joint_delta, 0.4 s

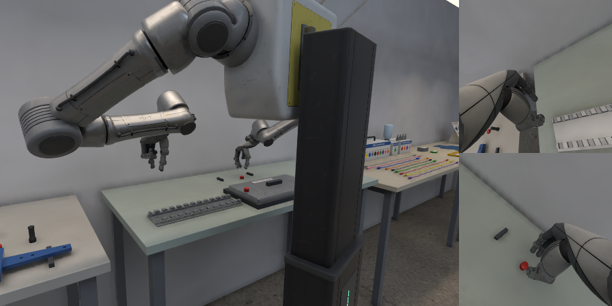R joints 10 74 -50 104 18 -37 73, 532 -496 923, -1 0 -100, 99 -15 -1, 31, tips 15 27 134, 26 75 135, 7 75 135, -11 43 71. L joints 41 43 -80 138 9 -100 96, 453 95 1037, 0 0 -100, -100 -2 0, 20, tips 15 -26 134, 17 -76 136, 7 -47 80, -11 -43 71. Torso joints 919. Base. Camera -341 658 1261, 63 -75 -18, -77 -64 2

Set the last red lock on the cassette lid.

R501462492450476512501501t500501500r500501500 L500500500500500500500499t500500500i500500499m500500500r500500499 B500500500
